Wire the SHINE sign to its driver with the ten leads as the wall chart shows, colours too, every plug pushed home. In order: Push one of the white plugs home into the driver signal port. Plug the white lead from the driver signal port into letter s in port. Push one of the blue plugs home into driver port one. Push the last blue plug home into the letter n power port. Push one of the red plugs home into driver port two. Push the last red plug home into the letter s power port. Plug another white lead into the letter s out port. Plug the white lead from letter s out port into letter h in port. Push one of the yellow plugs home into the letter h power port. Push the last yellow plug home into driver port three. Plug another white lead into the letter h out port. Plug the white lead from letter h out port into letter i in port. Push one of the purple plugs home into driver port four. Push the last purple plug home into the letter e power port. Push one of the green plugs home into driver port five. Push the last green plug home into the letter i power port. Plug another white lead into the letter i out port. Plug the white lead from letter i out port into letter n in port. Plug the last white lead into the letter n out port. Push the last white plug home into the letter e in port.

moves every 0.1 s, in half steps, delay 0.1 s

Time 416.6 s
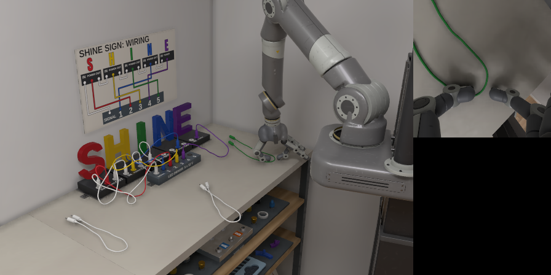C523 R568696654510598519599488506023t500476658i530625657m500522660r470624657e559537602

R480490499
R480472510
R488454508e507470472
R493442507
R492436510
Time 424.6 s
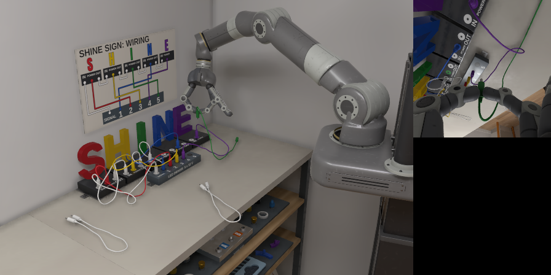C523 R488652666486590459597504475004t500484659i530621660m500511662r470623658e551567616

R453600470473518506500
R466610477
R479598486
R492574494
R504548496
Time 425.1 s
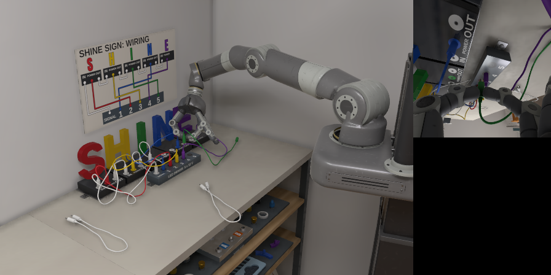C523 R478677659479582447594501465004t500484659i530621660m500511662r470623658e548590620

R516526494
R523510493
R527502491
R530500489
R532500487
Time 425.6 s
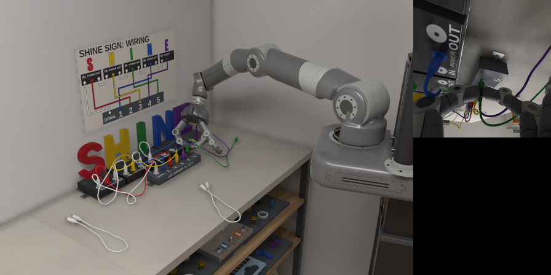C523 R484682657478582447593502464004t500484659i530621660m500511662r470623658e550582620

R522498491
R506494497
R491490502
R483488505
R486490505
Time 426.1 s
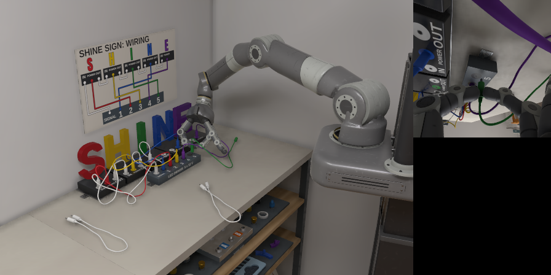C523 R487681656478582447593502464004t500484659i530621660m500511662r470623658e551578620

R493494504
hold
hold
R500502500
R500508500500500503500
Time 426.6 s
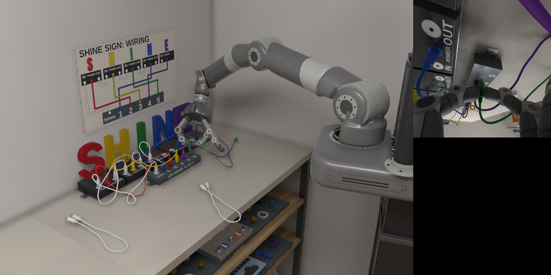C523 R484680657479582447593501464004t500484659i530621660m500511662r470623658e550580620

R500514500501500504500
R501514499
R500510500
R500510500
R500510500
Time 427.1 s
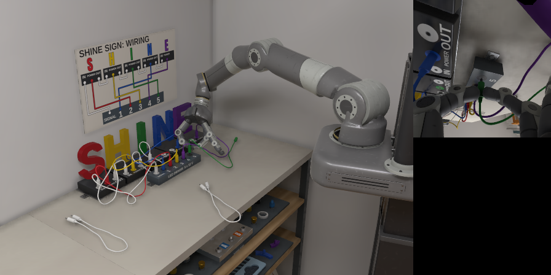C523 R484683657477582447593503464004t500484659i530621660m500511662r470623658e550582620

R500510500
R500512500
R500516500
R501518501
hold
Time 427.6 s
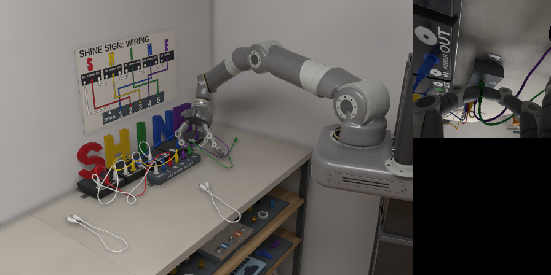C523 R484684657477582447593504464004t500484659i530621660m500511662r470623658e550583621

hold
R501512499
R501510499
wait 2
R501508499t500514491i500503497m500477485r500501499
R501506499t500500501i500501500m500499500r500501500
